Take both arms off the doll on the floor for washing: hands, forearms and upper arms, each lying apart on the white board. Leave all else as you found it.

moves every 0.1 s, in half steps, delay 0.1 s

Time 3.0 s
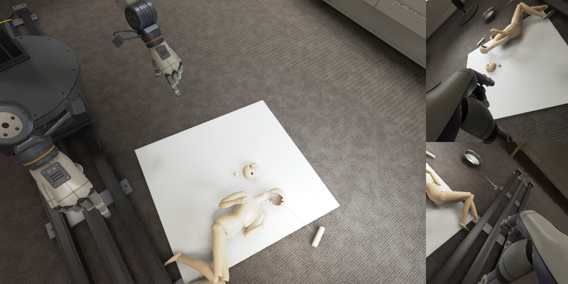C560 R437634292500600500567500425072t515488623i515605624m506544574r490540567l479539560e354532313 L467657398500600500433500574072t515512623i515394624m506456574r490460566l478461560e401563463

B565491544
B568488546
B570485547
B572482549
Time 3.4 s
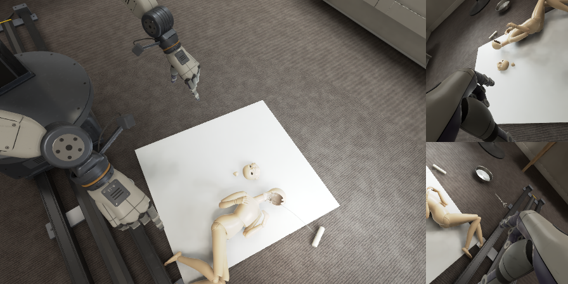C560 R467634284500600500576500435072t515488623i515606624m506544574r490540567l479539560e380532295 L482658393500600500424500565072t515512623i515394624m506456574r490460566l478461560e409563450

B572479549
B573476550
B571474549
B568472548
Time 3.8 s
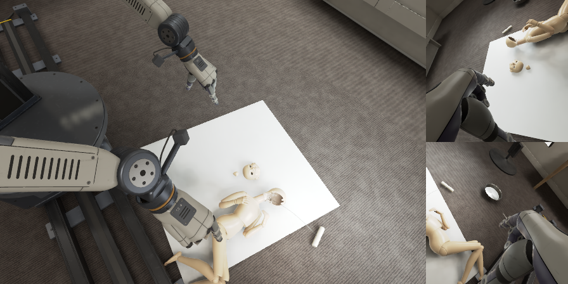C560 R497634276500600500584500446072t515488623i515606624m506544574r490540567l479539560e410532276 L496658386500600500416500554072t515512623i515394624m506456574r490460566l478461560e416563433

B565471547
B562470546
B558469544
B553469541
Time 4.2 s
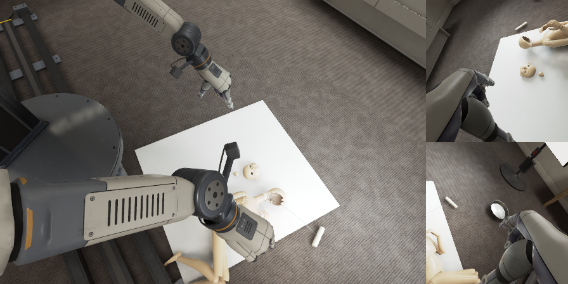C560 R523634271500600500591500458072t515488623i515606624m506544574r490540567l479539560e438532258 L508658380500600500409500542072t515512623i515394624m506456574r490460566l478461560e422563415

B548470538
B542472534
B537474531
B532477527
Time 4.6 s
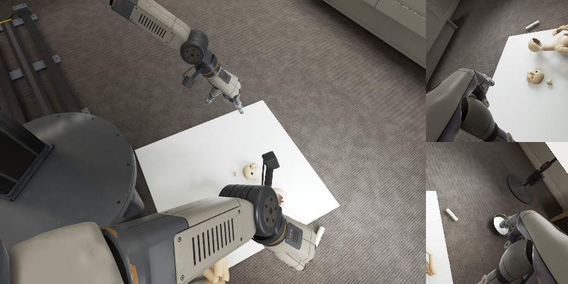C560 R541634268500600500595500468072t515488623i515606624m506544574r490540567l479539560e460532246 L514658374500600500405500532072t515512623i515394624m506456574r490460566l478461560e426563400

B526480523
B521483519
B515487514
B510492509
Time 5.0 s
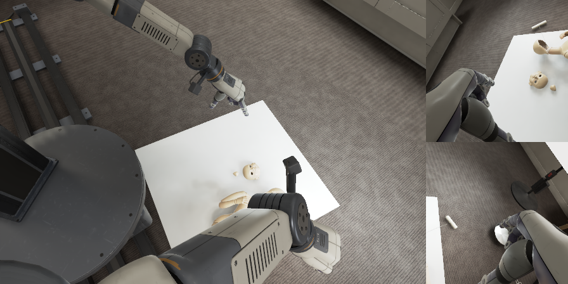C560 R551634267500600500597500474072t515488623i515606624m506544574r490540567l479539560e472532239 L518658371500600500403500525072t515512623i515394624m506456574r490460566l478461560e428563390

hold
hold
hold
hold
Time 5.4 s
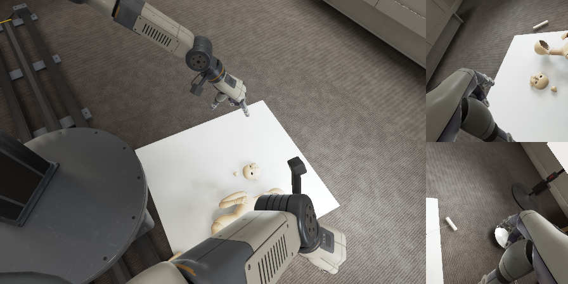C560 R553634267500600500597500475072t515488623i515606624m506544574r490540567l479539560e475532238 L518658371500600500403500524072t515512623i515394624m506456574r490460566l478461560e429563388

hold
hold
hold
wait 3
R500498500e507500487 Le492510503
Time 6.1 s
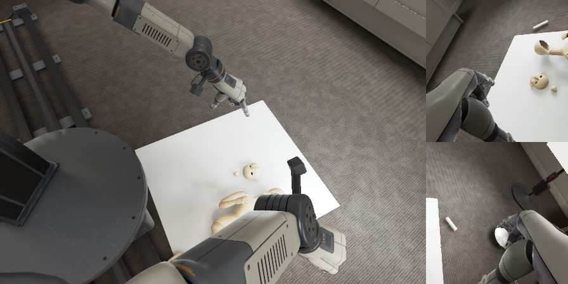C560 R553634267500600500597500475072t515488623i515606624m506544574r490540567l479539560e475532238 L518658371500600500403500524072t515512623i515394624m506456574r490460566l478461560e429563388

Re509500483 L500498500
Re510502481 Le486518503
Re509502483 Le488518503
Re510504481 Le488520505
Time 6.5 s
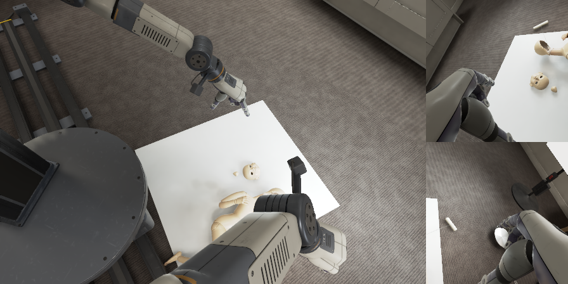C560 R553634267500600500597500475072t515488623i515606624m506544574r490540567l479539560e476533235 L518657371500600500403500524072t515512623i515394624m506456574r490460566l478461560e427565388

Re510504479 Le487522507
Re510506479 Le487526507
Re510506477 Le485528507
Re510506477 Le485530507
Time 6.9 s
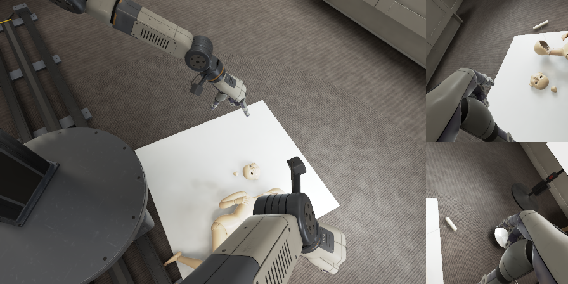C560 R553634267500600500597500475072t515488623i515606624m506544574r490540567l479539560e478534231 L518657371500600500403500524072t515512623i515394624m506456574r490460566l478461560e424570390

Re510508479 Le487530509
Re510508477 Le487532509
Re510510477 Le487534509
Re508510479 Le487536511
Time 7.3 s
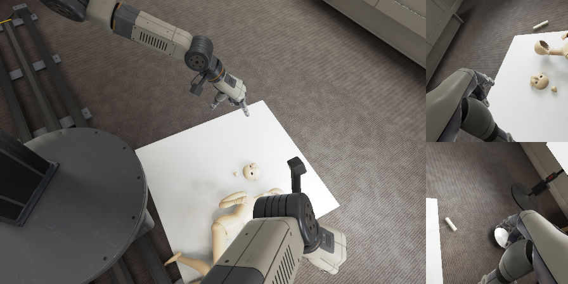C560 R553634267500600500597500475072t515488623i515606624m506544574r490540567l479539560e481535226 L518658371500600500403500525072t515512623i515394624m506456574r490460566l478461560e421576391

Re508512479 Le487536511
Re506512479 Le489536511
Re506512481 Le491534513
Re507512483 Le493534513
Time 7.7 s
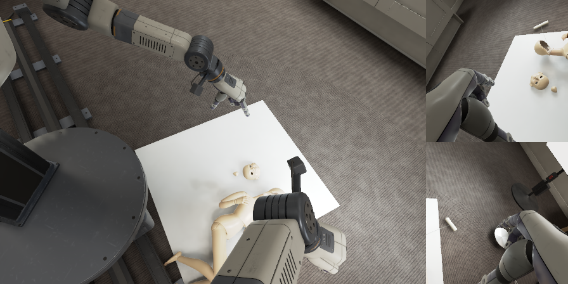C560 R553633267500600500597500475072t515488623i515606624m506544574r490540567l479539560e482538222 L518657371500600500403500524072t515512623i515394624m506456574r490460566l478461560e419584393

Re505512484 Le493534513
Re505512486 Le493534511
Re503512486 Le495534511
Re503514486 Le495534512
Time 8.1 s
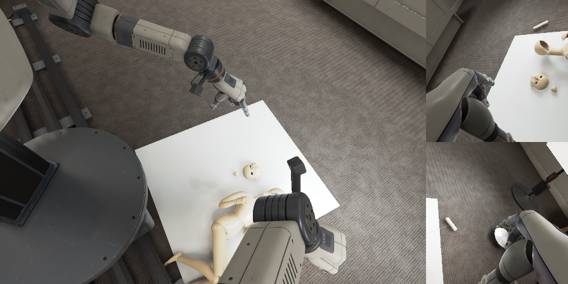C560 R553634267500600500597500475072t515488623i515606624m506544574r490540567l479539560e483540219 L518657371500600500403500524072t515512623i515394624m506456574r490460566l478461560e417591396

Re503514486 Le497534512
Re501514488 Le497534512
Re501514488 Le499534512
Re501514490 Le499534512
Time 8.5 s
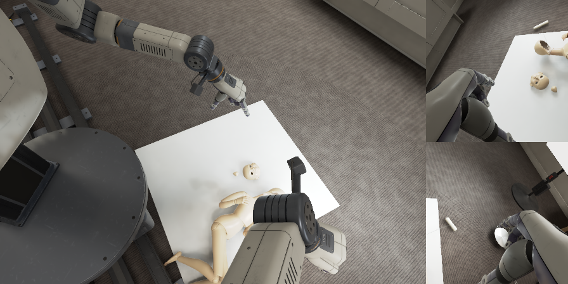C560 R553634267500600500597500475072t515488623i515606624m506544574r490540567l479539560e484543216 L518657371500600500403500524072t515512623i515394624m506456574r490460566l478461560e416598398

Re501514490 Le501534512
Re499514490 Le501534512
Re499516490 Le503534512
Re499516490 Le503534512
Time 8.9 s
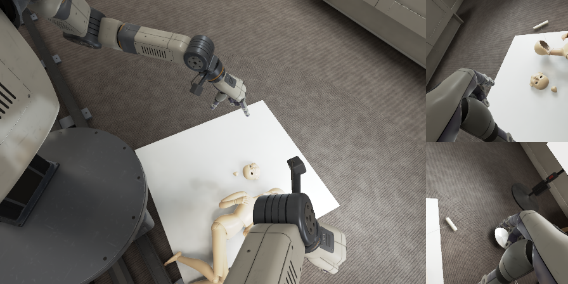C560 R553633267500600500597500475072t515488623i515606624m506544574r490540567l479539560e484546214 L518657371500600500403500525072t515512623i515394624m506456574r490460566l478461560e416605401

Re499516492 Le503534514
Re499516492 Le505534514
Re497514494 Le505530512
Re497512494 Le505524510
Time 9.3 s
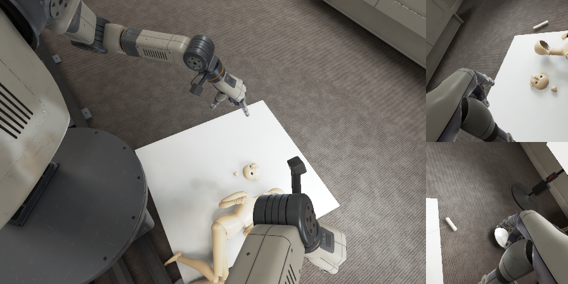C560 R553633267500600500597500475072t515488623i515606624m506544574r490540567l479539560e483549212 L518657371500600500403500525072t515512623i515394624m506456574r490460566l478461560e417612403

Re498510496 L500502500e505520508
R500502500e498510496 Le505518506
Re500508498 Le502516504
hold
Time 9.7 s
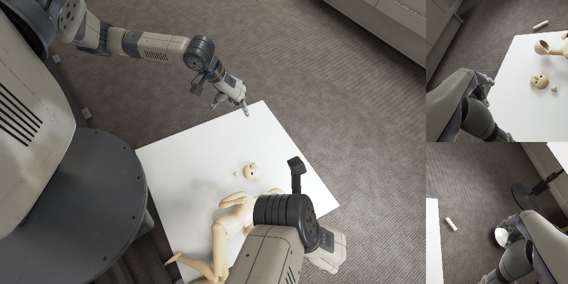C560 R553634267500600500597500475072t515488623i515606624m506544574r490540567l479539560e483552211 L518658371500600500403500524072t515512623i515394624m506456574r490460566l478461560e417616405

Re500506498 Le502510504
R500502500
hold
hold
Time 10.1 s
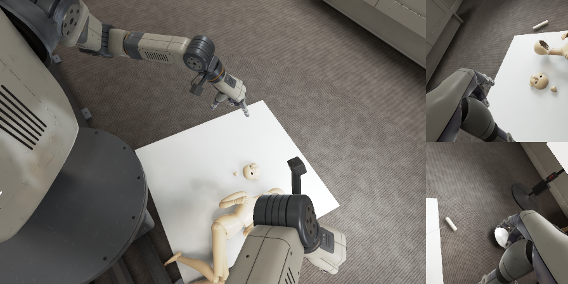C560 R553634267500600500597500475072t515488623i515606624m506544574r490540567l479539560e483553210 L518658371500600500403500525072t515512623i515394624m506456574r490460566l478461560e418618405

hold
hold
R489512511506502503500t500510502i500490502 Lt500490502i500510502
R478522522515504509500t500512501i500489501 Lt500488501i500511501
R461536540526506516500t500513501i500486501 Lt500487501i500514501
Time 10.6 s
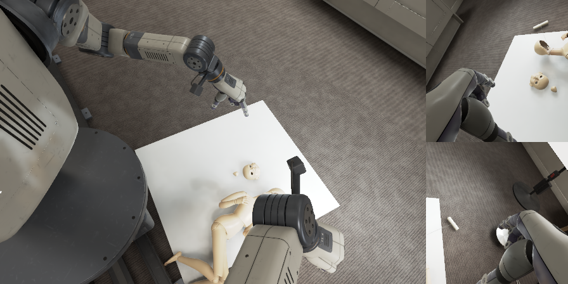C560 R551635268498600503597502474063t515493624i515599625m506544574r490540567l479539560e483553210 L518658371500600500403500525063t515507624i515401625m506456574r490460566l478461560e418618405

R450542551532508521500t500511500i500489500 Lt500489500i500511500
R439548562539510527500t500511500i500488500 Lt500489500i500512500
R434544566543512530500t500511500i500489500 Lt500489500i500511500
R430538571545514532500t500510500i500488500 Lt500490500i500512500
